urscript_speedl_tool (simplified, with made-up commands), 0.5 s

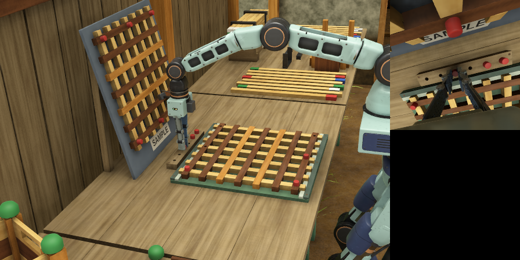R -89 827 1676, 0 100 0, 35 0 94, 17. Base. Camera 873, -2 42 91, 100 6 0

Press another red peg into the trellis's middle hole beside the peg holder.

speedl(in_tool([-0.001, -0.001, -0.035, 0.00, 0.00, 0.00]), a=5)
rq_move(239)
set_base([0.000, 0.000, 0.000])
